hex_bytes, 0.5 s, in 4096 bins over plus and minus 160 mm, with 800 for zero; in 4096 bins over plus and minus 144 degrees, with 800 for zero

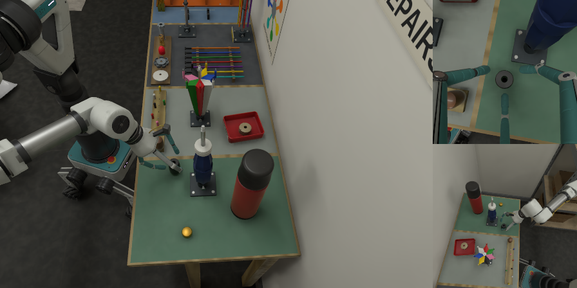R -109 842 471, 43 90 10, -23 22 -95, 61, tips 0 -37 200, 32 18 199, -32 19 199. Base. Camera 911, 3 84 54, 100 -4 0

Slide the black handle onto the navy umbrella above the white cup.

79C8428ED800800800A67800800800800800800800800800800800800
